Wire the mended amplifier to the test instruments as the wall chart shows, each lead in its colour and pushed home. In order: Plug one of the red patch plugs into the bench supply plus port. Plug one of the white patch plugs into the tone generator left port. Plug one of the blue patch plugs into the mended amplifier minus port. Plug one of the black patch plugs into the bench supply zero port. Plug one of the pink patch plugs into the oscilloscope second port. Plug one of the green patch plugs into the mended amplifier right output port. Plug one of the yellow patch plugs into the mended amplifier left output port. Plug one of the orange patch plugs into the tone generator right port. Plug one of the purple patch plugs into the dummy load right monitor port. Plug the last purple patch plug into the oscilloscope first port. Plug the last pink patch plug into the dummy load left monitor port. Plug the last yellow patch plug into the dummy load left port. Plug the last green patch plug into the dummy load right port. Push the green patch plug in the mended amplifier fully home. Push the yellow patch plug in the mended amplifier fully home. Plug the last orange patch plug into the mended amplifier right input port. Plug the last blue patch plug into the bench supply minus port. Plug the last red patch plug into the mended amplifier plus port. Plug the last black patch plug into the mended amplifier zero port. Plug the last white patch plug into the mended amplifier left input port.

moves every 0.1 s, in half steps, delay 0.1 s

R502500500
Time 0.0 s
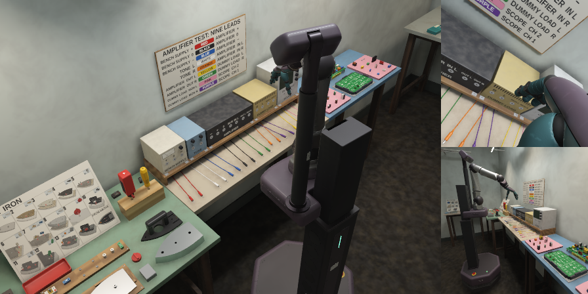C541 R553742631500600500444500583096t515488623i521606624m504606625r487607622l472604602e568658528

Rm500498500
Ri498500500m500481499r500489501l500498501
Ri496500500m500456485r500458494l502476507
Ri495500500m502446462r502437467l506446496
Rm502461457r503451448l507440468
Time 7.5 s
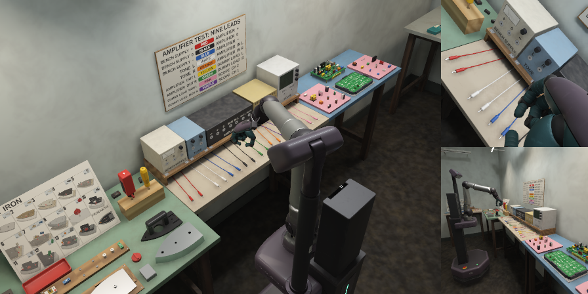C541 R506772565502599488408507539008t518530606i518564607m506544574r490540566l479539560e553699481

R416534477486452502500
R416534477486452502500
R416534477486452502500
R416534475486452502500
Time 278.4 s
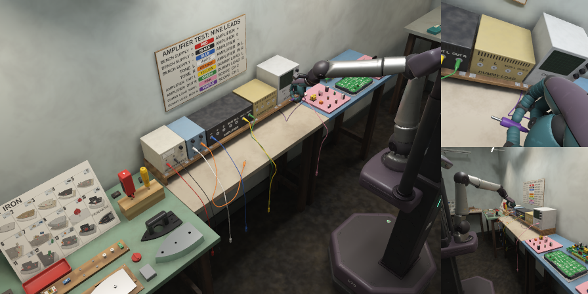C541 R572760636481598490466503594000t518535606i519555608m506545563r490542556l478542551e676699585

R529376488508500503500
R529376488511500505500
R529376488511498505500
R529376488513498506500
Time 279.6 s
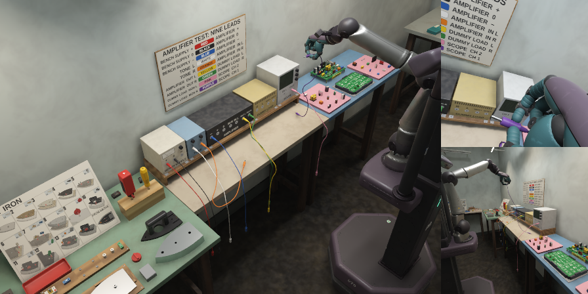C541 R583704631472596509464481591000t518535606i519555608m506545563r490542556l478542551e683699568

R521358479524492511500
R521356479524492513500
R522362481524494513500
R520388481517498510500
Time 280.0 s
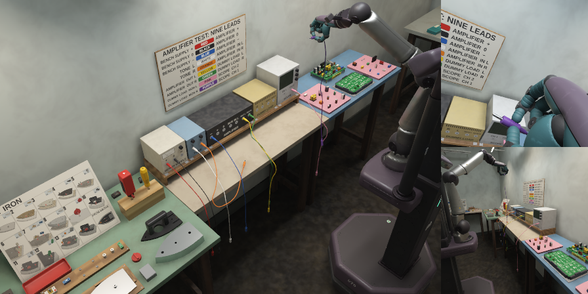C541 R586682628466592520462467587000t518535606i519555608m506545563r490542556l478542551e682699570

R520426485509504507500
R517480490496510502500
R513532494486514500500
R510580497475518495500
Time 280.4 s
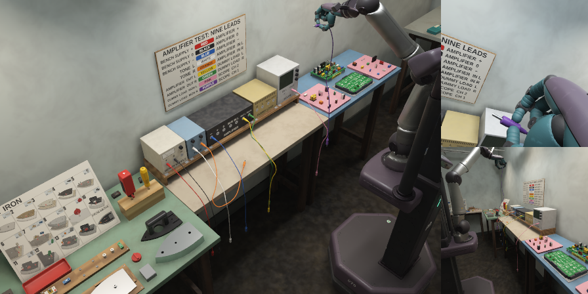C541 R588671626463590524465462586000t518535606i519555608m506545563r490542556l478542551e680698575

R508614501467520494500
R505634507461522495500
R504640514459524495500
R500640518457526497500
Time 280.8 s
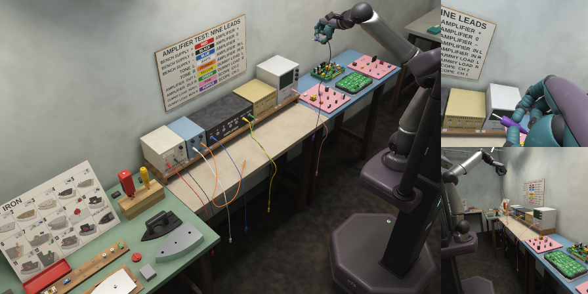C541 R589692626468594510475481595000t518535606i519555608m506545563r490542556l478542551e683699568

R499638522457528497500
R495638525459532497500
R496638529464534499500
R494638533468538500500
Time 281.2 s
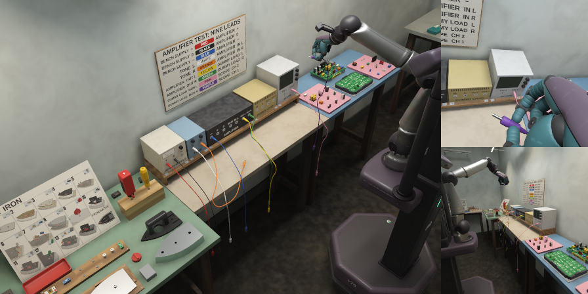C541 R588711629469595496489501599000t518535606i519555608m506545563r490542556l478542551e683699568

R495638537476542501500t499505498i501494497r500501500
R493638539482546500500i501493497
R493640541488548502500t500505498
R492640543494550501500t500504498i501494496
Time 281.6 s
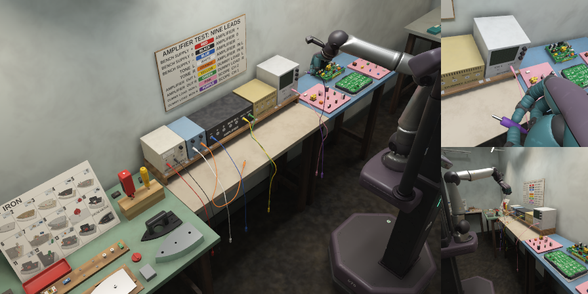C541 R586733634467594490512515598000t517535606i519555608m506545563r490543556l478542551e681698572

R492638547498552500500t500502499i501496497e477504572
R490634550504552501500m500499502r500499501l501500501e469508587
R489630554506552501500r500499502l501499502
R485626554510550501500m500499503r500499502
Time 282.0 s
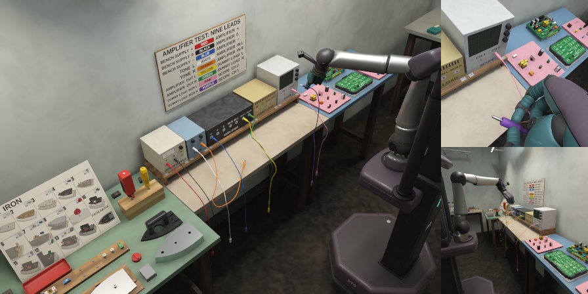C541 R585754642466594498538516591000t517535606i519555608m506544564r490542557l478542552e677699583

R481622557512546500500
R477616559514542500500
R476612560514538502500
R470606560512532502500
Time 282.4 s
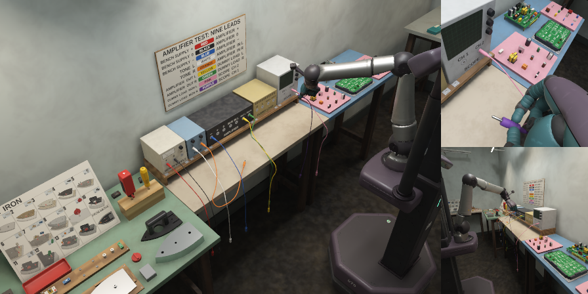C541 R581776653467593514562510578000t517535606i519555608m506544566r490542558l479541553e666704601

R466600563512526502500
R460594564510522503500
R452586567508518503500e422562569
R444580568506516503500r500500501e422568569
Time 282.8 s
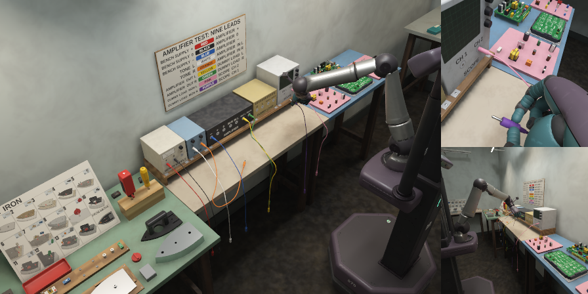C541 R575789662468592523570507571000t517535606i519555608m506544566r490542558l479541553e656709609

R440570568502512504500
R454548550
R476526529t501503499
Rt501504499i501495497m500501499r500500499
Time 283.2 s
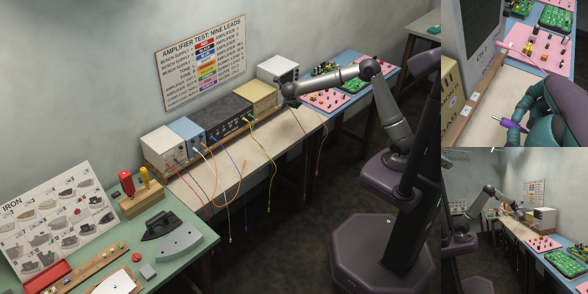C541 R566800672469591526575507566000t517535606i519555608m506544566r490542559l479541553e645719619

Rt501502500i501496498
Rm500500501
Rr500500501
Rt500503499l500500501
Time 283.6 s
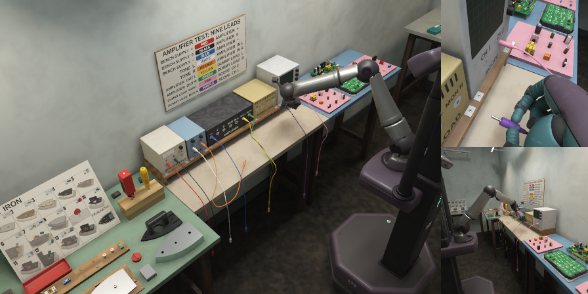C541 R566800672468591526575507566000t518534607i519554608m506544566r490542558l479541553e643721620

R499498504498502498500t500504498i500496497
R486498518493504493500m500500499r500500499l500500499
R472498534486506488500
R464500545482506484500m500500498
